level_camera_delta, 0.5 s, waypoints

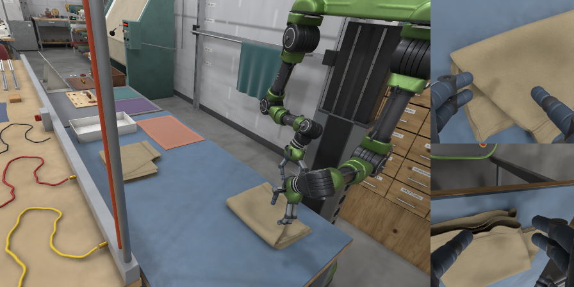R 403 642 917, 3 89 -45, 69 -35 -64, 70, tips 0 -44 145, 12 43 146, -12 43 146. L 287 634 692, -21 97 12, -22 -16 96, 69, tips 0 44 145, 12 -42 146, -12 -43 147. Base. Camera 737, 4 47 88, 100 -8 0

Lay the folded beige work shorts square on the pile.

R429497457483583472501t500500500i500500500m500500500 L499502486501488495501t500500500i500500500m500500500 B500500500
